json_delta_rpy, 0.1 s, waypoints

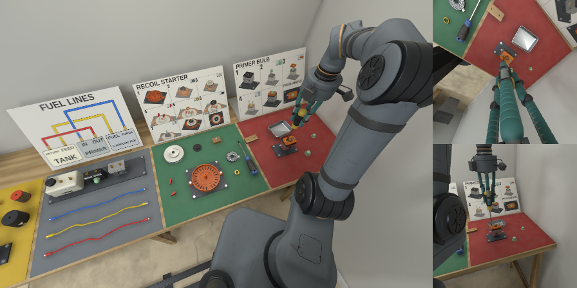R 542 34 241, -1 0 -100, 87 49 -1, 31. Camera 5 191 771, 51 18 -84, 33 -94 0

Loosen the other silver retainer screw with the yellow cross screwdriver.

{"arm": {"position": {"x": 0.3, "y": 0.2, "z": -2.0}, "rotation": {"roll": -0.1, "pitch": -0.1, "yaw": 8.9}, "grip": 0.12}}
